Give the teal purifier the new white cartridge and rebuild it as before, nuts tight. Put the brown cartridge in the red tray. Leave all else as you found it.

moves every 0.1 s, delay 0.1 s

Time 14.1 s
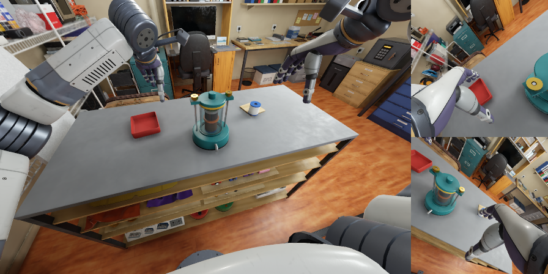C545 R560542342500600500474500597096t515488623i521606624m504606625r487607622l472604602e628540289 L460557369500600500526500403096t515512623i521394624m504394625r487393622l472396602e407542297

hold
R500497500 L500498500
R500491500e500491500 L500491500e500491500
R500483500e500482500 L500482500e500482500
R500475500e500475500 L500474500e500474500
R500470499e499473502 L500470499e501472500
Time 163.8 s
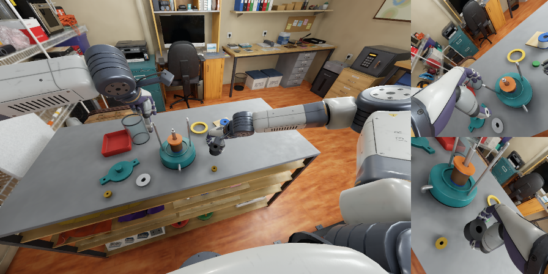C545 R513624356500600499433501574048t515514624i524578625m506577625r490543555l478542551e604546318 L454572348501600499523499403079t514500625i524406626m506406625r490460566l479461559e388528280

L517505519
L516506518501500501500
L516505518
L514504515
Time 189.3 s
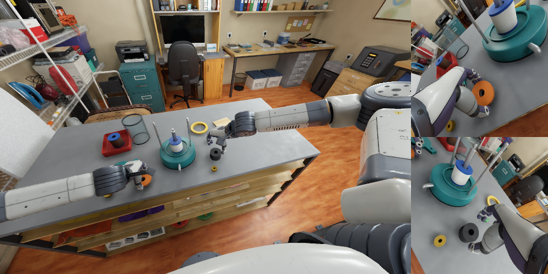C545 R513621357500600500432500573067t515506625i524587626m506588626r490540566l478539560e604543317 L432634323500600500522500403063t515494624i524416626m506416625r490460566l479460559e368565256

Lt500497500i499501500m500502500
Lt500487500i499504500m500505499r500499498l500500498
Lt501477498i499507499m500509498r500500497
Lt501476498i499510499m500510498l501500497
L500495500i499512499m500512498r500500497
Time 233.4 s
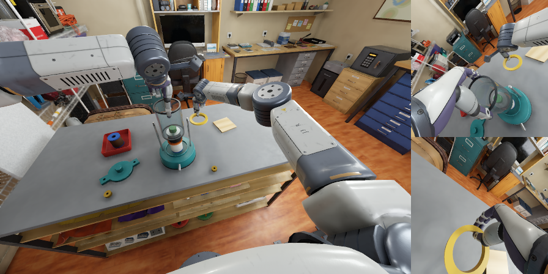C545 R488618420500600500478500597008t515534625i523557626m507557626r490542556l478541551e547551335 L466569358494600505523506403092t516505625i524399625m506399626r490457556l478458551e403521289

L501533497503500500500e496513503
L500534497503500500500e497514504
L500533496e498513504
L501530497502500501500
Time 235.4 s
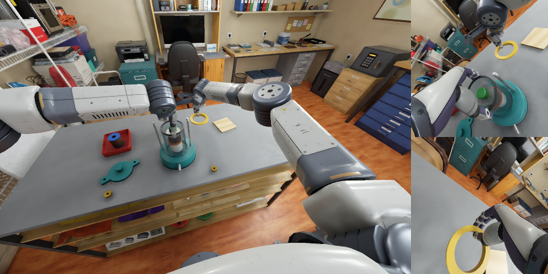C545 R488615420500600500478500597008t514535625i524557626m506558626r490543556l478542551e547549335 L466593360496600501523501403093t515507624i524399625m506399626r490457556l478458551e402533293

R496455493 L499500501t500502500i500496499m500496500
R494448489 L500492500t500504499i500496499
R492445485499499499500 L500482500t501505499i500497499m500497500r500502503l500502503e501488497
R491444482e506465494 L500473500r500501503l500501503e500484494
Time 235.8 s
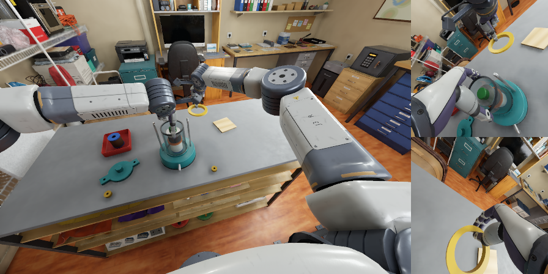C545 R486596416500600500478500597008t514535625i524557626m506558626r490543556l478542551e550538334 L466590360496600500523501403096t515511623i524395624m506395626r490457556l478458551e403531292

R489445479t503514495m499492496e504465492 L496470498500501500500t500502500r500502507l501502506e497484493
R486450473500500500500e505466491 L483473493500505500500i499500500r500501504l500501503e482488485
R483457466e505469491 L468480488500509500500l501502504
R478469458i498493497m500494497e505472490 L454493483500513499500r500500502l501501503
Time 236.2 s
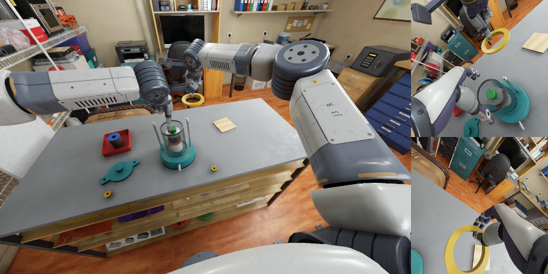C545 R481577407500600500477500597008t516535625i524557626m505557626r490543556l478542551e552525331 L460580358496600500518501402096t515513623i524394624m506394626r490459562l478461556e396527287

R474479452e502476491 L448507480500516499500
R473494449e499481492 L448523480499517499500r500500502
R473502448e496484493 L452533482499517499500r500500502l500500501
R475509450e493487494 L455539483499516499500
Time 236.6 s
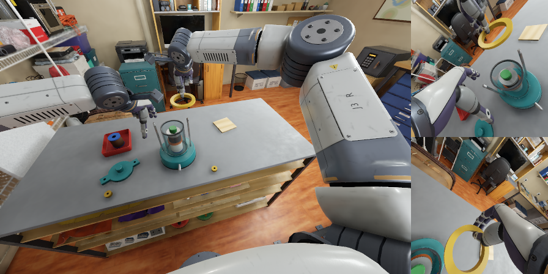C545 R472573388500600500477500597008t516535624i524557625m506557625r490543556l478542551e553517328 L442586351497600501496500400096t515513623i523394624m506394626r490459564l479461559e379534272

R476509453e490489495 L456540483499516499500
R480508461e490492496 L455540483499516499500r500501501
R485505471e491495497 L456539483500516499500
R492503484 L456540484500517499500
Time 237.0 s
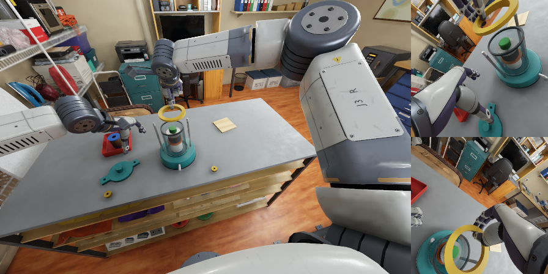C545 R464576372500600500477500597008t516535624i524557625m506557625r490543556l478542551e549513326 L425602344498600500475500403096t515513623i523394624m506394626r490460566l479461559e368543256

R497502494 L457540484500517499500
L457538485499516499500
Rt501514496m500494498 L459537484499515500500
L466530487500513500500
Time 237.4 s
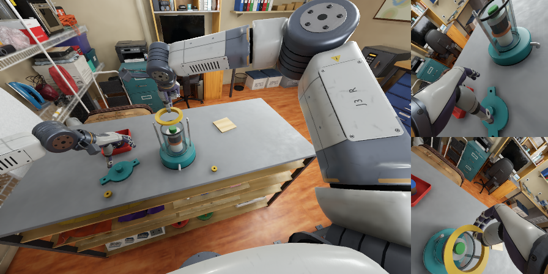C545 R463576371500600500477500597008t516535625i524557625m506557626r490543556l478542551e548513326 L409616338500600499455499410096t515513623i523394624m506394626r490460566l479461559e363551244

L475522490500510500500
L487511495
L495504499500502500500
hold
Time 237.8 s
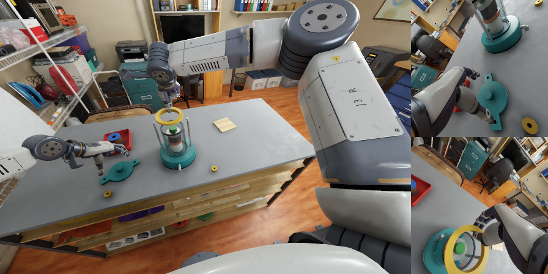C545 R463576371500600500477500597008t515534625i524557625m506557626r490543556l478542551e548513326 L402622335500600500448500415096t515513623i523394624m506394626r490460566l479461559e362554241

hold
hold
hold
R500507501499500499500 L501506499t500486501i500516501m500511499
R499515502498500498500 L502513499
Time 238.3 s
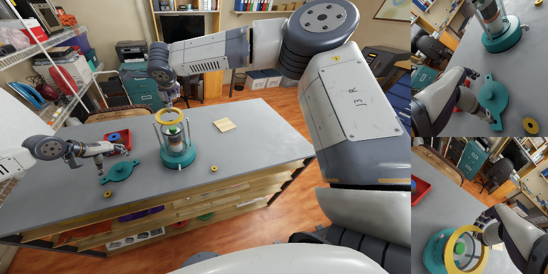C545 R463577371501600499477501597008t515534625i524557625m506557626r490543556l478542551e548513326 L402623335500600500448500415096t515511623i523398625m506396626r490460566l479461559e362554241

R499523502497500498500 L501521499t500486501i500514500m500511499
R499526501498500498500 L500523500i500512500m500512500e501503504
R500524500 L500521499t500497499i500513500m500513500
R500520499 L500516499t500498498i500513500m500512500
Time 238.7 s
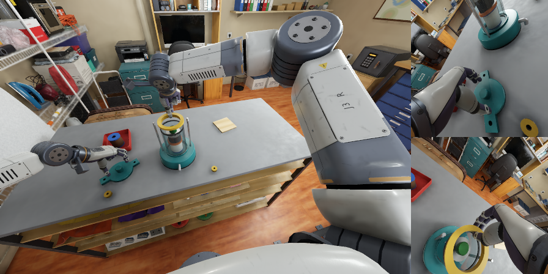C545 R463586371503600497477504597008t515534625i524557625m506557626r490543556l478542551e546518328 L402630335500600500448500415066t515496625i523417625m506413625r490460566l479461559e362555243

R501514499e498503501 L500509499t500491499i500505500m500512500
R501510499 Lt500489500i500504500m500505500
R500505500 Lt500488500m500505500
Lt500499500m500501500
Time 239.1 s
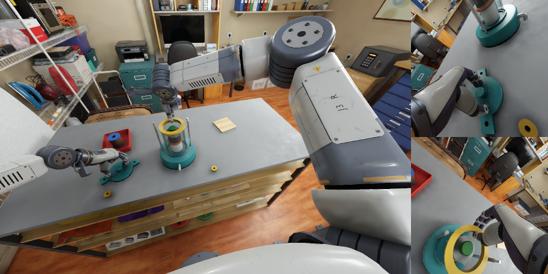C545 R463590371503600497477504597008t515534625i524557625m506557626r490543556l478542551e545519328 L402633335500600500448500415047t515486624i523425625m506423625r490460566l479461559e363556243

Lt500496500i500504500m500504500r500500499l500500499
Lt500499500i501500500m500500501r499500500l500499500
Lt500493500i500502500m500502500r500500499l500500499
Rt500509497i499496499m500496498 Lt500495500i500504500m500505500r500500501l500500501
Rt500501500i500499500m500499500 L500500501500501500500t500495500
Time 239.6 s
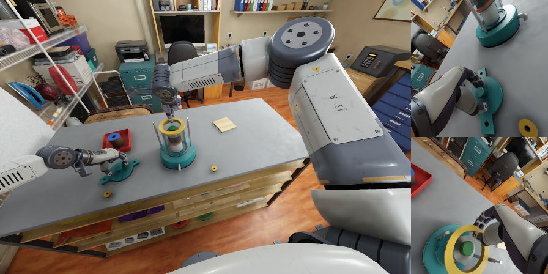C545 R463590371503600497477504597008t515534625i524557625m506557626r490543556l478542551e545519328 L402633335500600500448500415041t515482624i524427625m506425625r490460565l478461559e362556243

R500500500t500498500i500502500m500502500 Lt500496500i500504500m500505500
Rt500496500i500504500m500504500 Lt500496500i500504500m500505500
R500497500t500493500i500508500m500509500r500499501l500499501 Lt500496500i500504500m500505500
R500489500t500488499i500512500m500513499r500498504l500500503 Lt500495500i500504500m500505500
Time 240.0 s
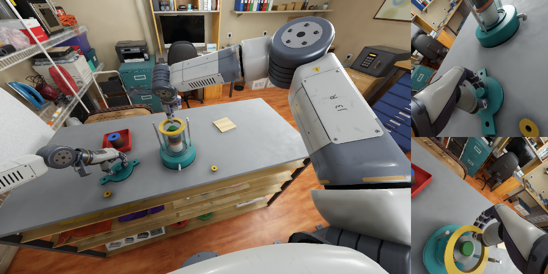C545 R463590371503600497477504597014t515531625i524560625m506560626r490543556l478542551e545519328 L402633335500600500447500415029t515477624i524433625m506432625r490460566l478461560e363556243

R500479500t500492499i500509500m500510499l500499504 Lt500495500i500504500m500505500
R500473500t500496500r500499507l501498506 Lt500495500i500504500m500505500
R504471497500498500500m500501500r500499505 Lt500498500i500501500m500501500
R512470492500494500500t500501500r500499504l500499502 Lt501488497i499505499m500505498r500499498l501500498
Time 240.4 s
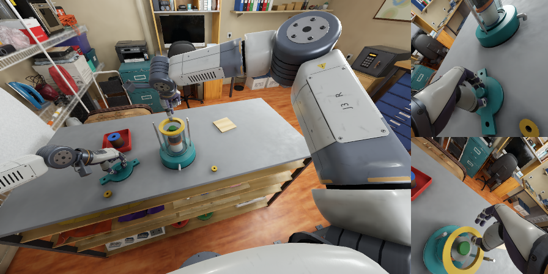C545 R463582371503600497477504597034t515522624i524570625m506571625r490541562l478540556e547516327 L402633335500600500447500415023t515474625i524436626m506436626r490460566l478461560e363556243

R522472485500489500500r500500502l500500502e535484493 Lt502478493i498509497m500509495r500500497
R532479478500484501500r500500502e548487492 Lt502474490i498512495m500512494l501500497
R537486473500481501500 Lt502475491r500500497l501500497
R538492473500480501500 Lt502475491i498514496m499513495r500500497
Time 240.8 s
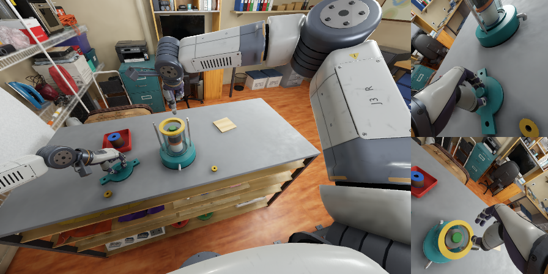C545 R472573365503600498462503592032t515523624i524570625m506571625r490540565l478540559e564511324 L402633335500600500447500415020t515471624i523436625m506436625r490460564l479461557e363557243

R536498475499480501500l501499501 Lr500500497l501500497
R533506477499480500500 Lr500500497
R529515479499480500500
R526524481500479500500e538519494 Lr500499497l500499498
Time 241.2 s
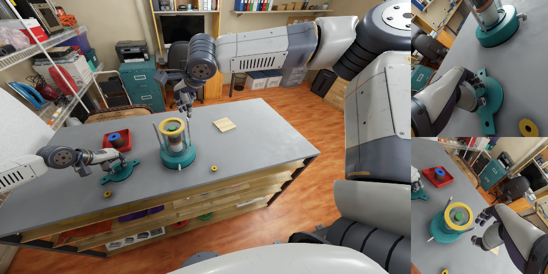C545 R485573355503600499439503579032t515523624i524570625m506571625r490540566l479539560e582515321 L402633335500600500447500415020t515472624i523437626m506437625r491460560l480461554e362556243

R523532483500479501500e534523495 L500496500
R521538485500480501500e530526496 L500487500
R520543486499480501500e526529497 L501473501r499499498l500499499
R519544487500480501500 L505458502501502500500
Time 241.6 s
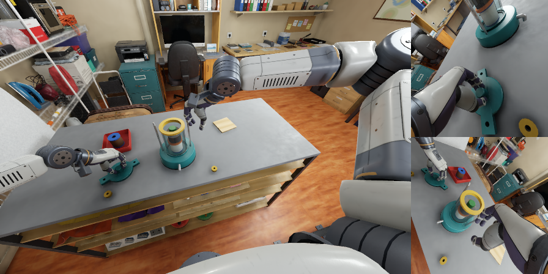C545 R494585349502600499420502560032t515523624i524570625m506571625r490540566l479539560e595525319 L402631335500600500447500415020t515472624i523437626m506437625r491459558l479460552e362555242

R519544486500480501500 L509447503501504500500
R519544486500480501500 L513441504500507500500r500499499l500499499
R519544486500480501500 L514438506500508500500
R518544487500480501500e514524495 L516440506500508500500e503480510
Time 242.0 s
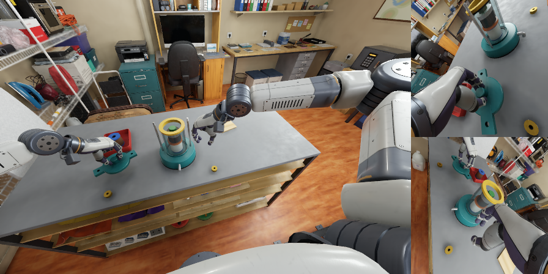C545 R501602344501600500407501537032t515523624i524570625m506571625r490540566l479539560e602536318 L406611336500600500442500419020t515472624i523437626m505437625r490458556l479459551e362550242

R519545487500480500500e511522496 L516439507500508500500e504480511
R518543488500480500500e509522496 L517440506499508500500e505478514
R517538488500482501500e508522496 L518441507500508500500e507479516
R513530491500486501500 L523444509500509500500
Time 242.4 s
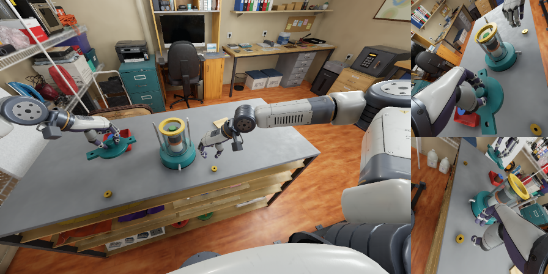C545 R508619339501600500401501511032t515523624i524570625m506571625r490540566l479539560e606545316 L412589339500600500433500425020t515472624i523437626m505437625r490458556l478458551e364542247

R509520494501491501500 L531449512500509500500
R504510497501495500500 L540458516500510500500
L548471518500510500500
R500500500 L553485520500510500500e524487539
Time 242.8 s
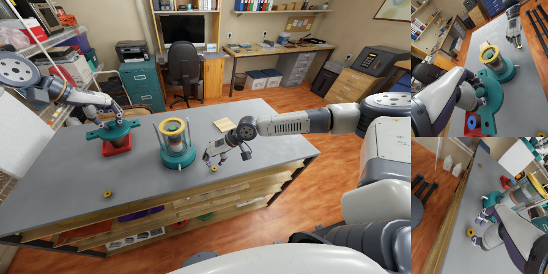C545 R511626337500600501400500500032t515523624i524570625m506571625r490540566l479539560e607548316 L424571344500600500425500434020t515472624i523437626m505437625r490458556l478458551e370536259

L555496521500509500500e527490540
L557503522500508500500e530494541
L556507521500508500500e531498539
L555507521500507500500e533500537
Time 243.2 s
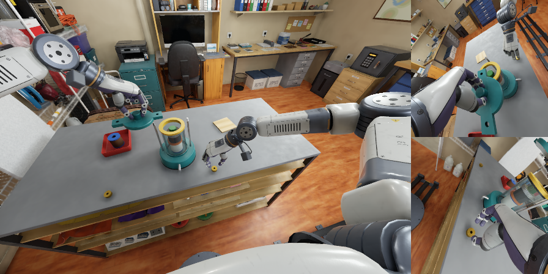C545 R510626337500600501400500500032t515523624i524570625m506571625r490540566l479539560e607548316 L445570352500600500417500444020t515472624i523437626m505437625r490458556l478458551e382533275

L550506519500507500500e532500532
L540505515501505499500e527502526
L527503510501504499500e518501516
R500500499
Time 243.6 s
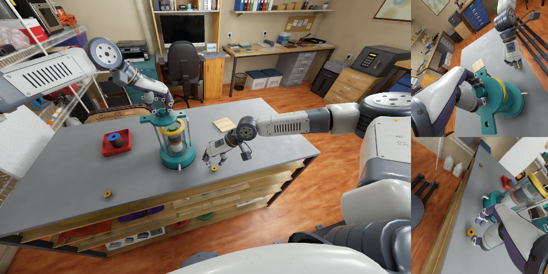C545 R510626337500600500400500500032t515523624i524570625m506571625r490540566l479539560e607548316 L463573358500600500413500451020t515472624i523437626m505437625r490458556l478458551e392534285

L503498500
L499498499
hold
hold
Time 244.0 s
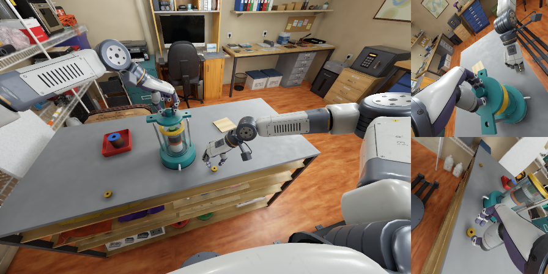C545 R511626337500600501400500500032t515523624i524570625m506571625r490540566l479539560e607548316 L465573359500600500412500452020t515472624i523437626m505437625r490458556l478458551e393534286

hold
hold
hold
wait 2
R501510500 L500502500500501499500
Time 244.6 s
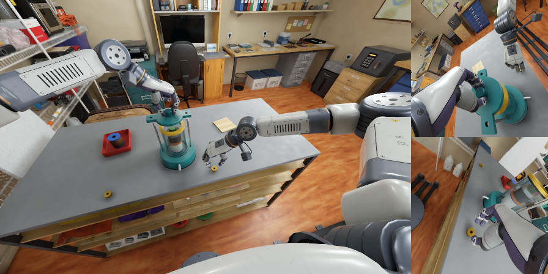C545 R511626337500600500400500500032t515523624i524570625m506571625r490540566l479539560e607548316 L465573359500600500412500452020t515472624i523437626m505437625r490458556l478458551e393534286

R501519499499500500500 L500506501499502498500
R501525499 L500510501
R500522500 L500513501
R500514500 L501515499
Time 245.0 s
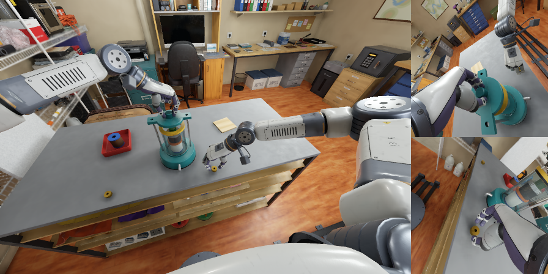C545 R511634337500600499400500500032t515523624i524570625m506571625r490540566l479539560e606552317 L465577360502600499411502453020t515472624i523437626m505437625r490458556l478458551e393537286

L501517498
R500501499 L501515499
L500510500
L500505500
